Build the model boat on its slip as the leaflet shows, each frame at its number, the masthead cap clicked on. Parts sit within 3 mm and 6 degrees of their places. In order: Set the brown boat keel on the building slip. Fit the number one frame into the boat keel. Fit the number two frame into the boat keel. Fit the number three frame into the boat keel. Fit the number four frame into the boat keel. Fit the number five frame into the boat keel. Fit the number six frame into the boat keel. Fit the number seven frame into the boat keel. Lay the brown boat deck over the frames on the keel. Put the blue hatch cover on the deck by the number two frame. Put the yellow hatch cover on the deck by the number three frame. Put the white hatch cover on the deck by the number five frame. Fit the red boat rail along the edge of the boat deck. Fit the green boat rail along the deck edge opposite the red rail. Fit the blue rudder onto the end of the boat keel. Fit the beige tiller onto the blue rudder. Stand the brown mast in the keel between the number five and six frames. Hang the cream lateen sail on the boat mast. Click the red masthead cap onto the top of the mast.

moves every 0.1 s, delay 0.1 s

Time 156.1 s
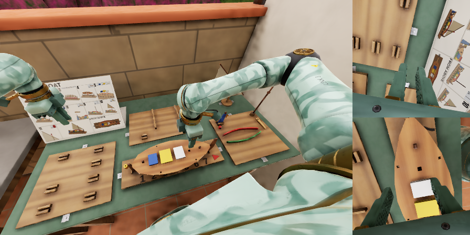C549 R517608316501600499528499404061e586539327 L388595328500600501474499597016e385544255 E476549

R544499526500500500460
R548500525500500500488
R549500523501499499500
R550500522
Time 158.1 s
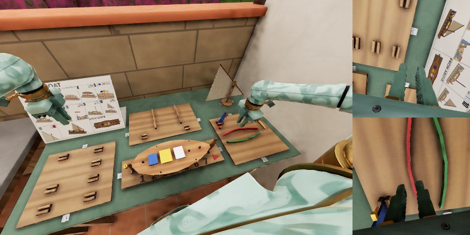C549 R588631348500600498532499405017e623543295 L388595328500600501474499597016e385544255 E476549

R501516500
R500508499
hold
R500499500
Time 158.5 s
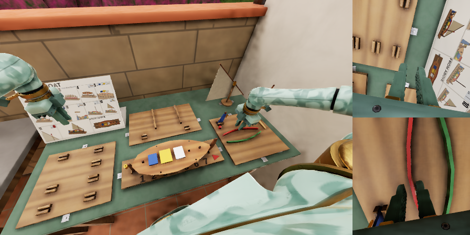C549 R588635348500600499532499405017e622544296 L388595328500600501474499597016e385544255 E476549

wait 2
R500506500
R500513499
R500516499
R500514499
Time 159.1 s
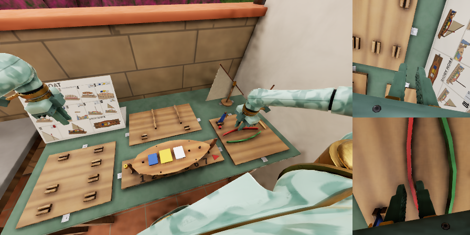C549 R588638348500600499532499405017e622545297 L388595328500600501474499597016e385544255 E476549

R500510500
R500505499
R500501499
hold
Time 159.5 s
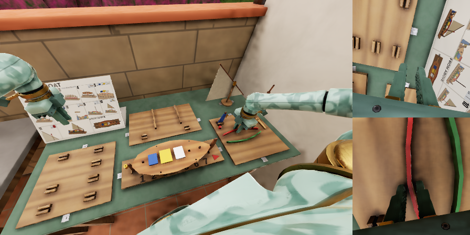C549 R588642348500600499532499405017e620546299 L388595328500600501474499597016e385544255 E476549

R500500500500500500483
hold
hold
hold
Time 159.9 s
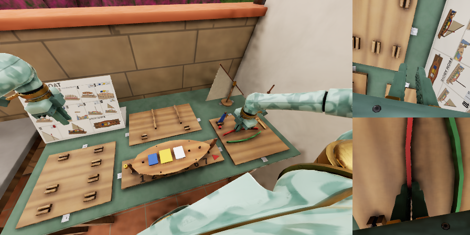C549 R588642348500600499532499405005e620546299 L388595328500600501474499597016e385544255 E476549

R500497499
R500488499
R499479499
R495474498
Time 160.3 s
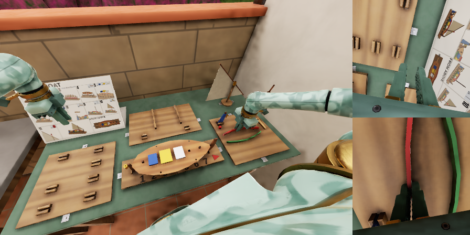C549 R588638347500600499532499405005e622545297 L388595328500600501474499597016e385544255 E476549

R491473497
R487475496
R483477495
R477480493
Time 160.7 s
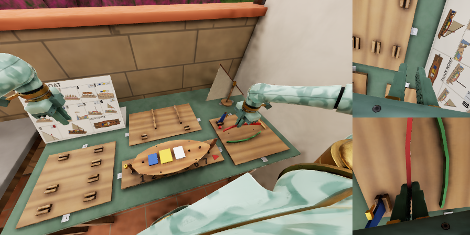C549 R583627346500600499533500405005e623543295 L388595328500600501474499597016e385544255 E476549

R473482491
R468484490
R464486489
R458489487e488499519
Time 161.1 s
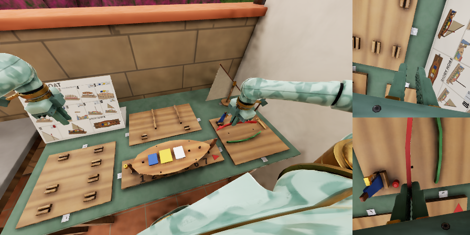C549 R570621342500600499533499405005e621543298 L388595328500600501474499597016e385544255 E476549

R454491486e483496524
R451492486e479497527
R450495484
R448497483
